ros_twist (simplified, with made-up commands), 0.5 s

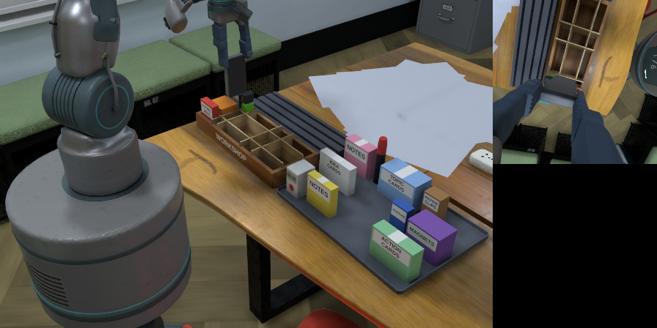R 465 16 991, -1 -1 -100, -93 36 0, 52. Base. Camera -513 -756 1556, 66 48 -58, 57 -82 -3

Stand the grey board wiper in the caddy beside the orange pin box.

twist: {linear: {x: 0.006, y: 0.027, z: -0.116}, angular: {x: 0.00, y: 0.00, z: 0.00}}
gripper: {position: 0.048}
cmd_vel: {linear: {x: 0.000, y: 0.000}, angular: {z: 0.000}}
